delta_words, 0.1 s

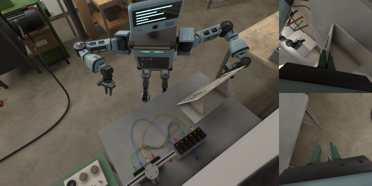R -355 1004 730, -16 94 -31, -89 0 46, 30. L 515 977 795, -84 49 -24, 49 49 -72, 3. Base. Camera 1119, -8 81 58, 99 10 0

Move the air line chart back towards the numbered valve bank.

R right 0 L left 47 up 6 away 21 tipnear 1 tipleft 1 close 3 B500500500
